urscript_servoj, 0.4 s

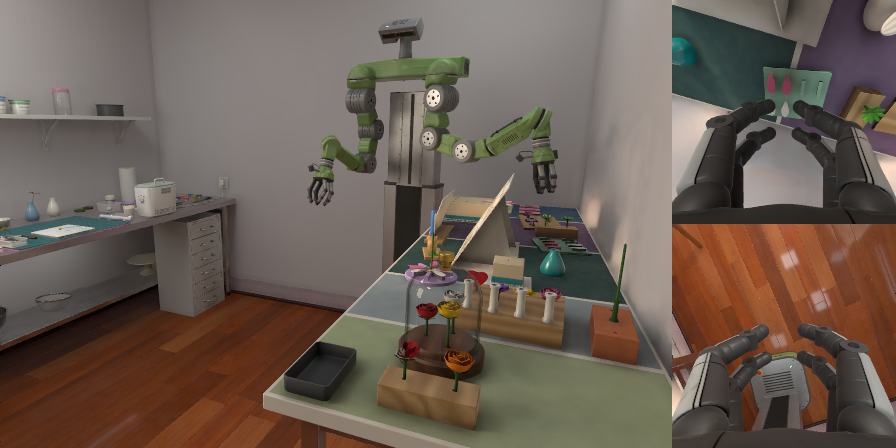R joints 0 -37 45 108 142 114 -116, 420 -197 115, 37 0 -93, -20 -98 -8, 31, tips 18 -24 146, 18 23 147, -18 23 147, -18 -23 147. L joints 75 -7 70 58 56 -140 3, 210 657 214, 7 19 -98, -91 -38 -14, 19, tips 18 17 146, 18 -18 147, -18 -17 146, -18 18 146. Torso joints 810. Base. Camera 1938 915 437, -81 -54 -22, -56 83 1
servoj([0.0032, -0.6529, 0.7781, 1.8869, 2.4840, 1.9950, -2.0201]) # right
rq_move(192) # right
set_thumb([0.018, -0.024, 0.146]) # right
set_index([0.018, 0.023, 0.147]) # right
set_middle([-0.018, 0.023, 0.147]) # right
set_ring([-0.018, -0.023, 0.147]) # right
servoj([1.3073, -0.1235, 1.2167, 1.0193, 0.9701, -2.4510, 0.0599]) # left
rq_move(217) # left
set_thumb([0.018, 0.017, 0.146]) # left
set_index([0.018, -0.018, 0.147]) # left
set_middle([-0.018, -0.017, 0.146]) # left
set_ring([-0.018, 0.018, 0.146]) # left
set_torso([0.810])
set_base([0.000, 0.000, 0.0000])

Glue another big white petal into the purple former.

servoj([0.0023, -0.6528, 0.7778, 1.8866, 2.4831, 1.9947, -2.0190]) # right
rq_move(191) # right
set_index([0.018, 0.024, 0.147]) # right
set_middle([-0.018, 0.024, 0.147]) # right
set_ring([-0.018, -0.024, 0.147]) # right
servoj([1.3575, 0.0469, 0.8942, 0.9054, 0.7982, -2.2168, -0.1743]) # left
rq_move(216) # left
set_thumb([0.018, 0.018, 0.146]) # left
set_ring([-0.018, 0.017, 0.146]) # left
